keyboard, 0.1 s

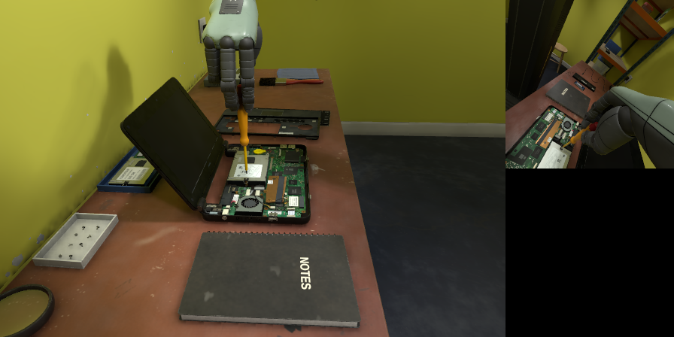R -24 188 573, -3 100 -6, -16 -7 -98, 3, tips 20 45 148, 31 66 150, 7 69 149, -14 52 67. Camera 359, -2 49 87, 100 4 0

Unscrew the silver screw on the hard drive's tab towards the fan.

> d1 w1 e6 x3
